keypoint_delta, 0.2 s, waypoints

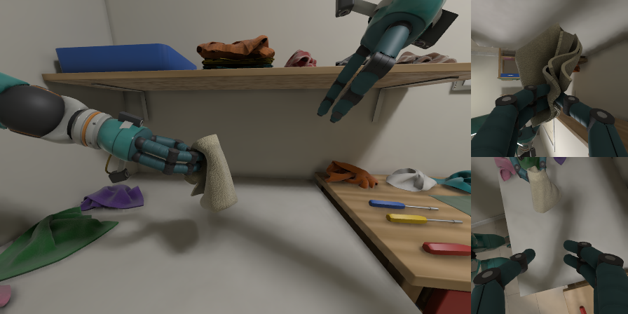R 149 0 242, -45 89 8, 33 8 94, 41, tips 0 -30 145, 12 28 146, -12 29 146. L -76 93 284, 91 37 19, -18 -8 98, 6, tips 0 16 144, 12 -7 146, -12 -7 145. Base. Head 3 17. Camera 1085, 0 30 96, 100 0 0

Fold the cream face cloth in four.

R525520498490494498490494507t500499500i500500500 L498481503479539502477541511t500498499i500501500m500502499 B500500500 E501500
